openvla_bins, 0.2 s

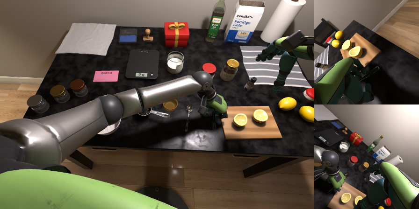R 309 -89 469, 0 53 85, -2 -85 53, 96, tips 15 -12 123, 21 106 124, 4 106 125, -13 107 122, -28 104 102. L 236 55 745, -9 52 85, -98 -21 2, 16, tips 17 -25 106, 17 -69 107, 6 -43 74, -10 -40 66, -21 -39 60. Camera 687, 0 -53 -85

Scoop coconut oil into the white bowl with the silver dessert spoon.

128 128 128 128 128 128 255 128 128 128 128 128 128 128 128 128 128 128 128 128 128 128 128 128 128 128 128 128 42 128 128 128 128 128 128 128 128 128 128 128 128 128 128 128
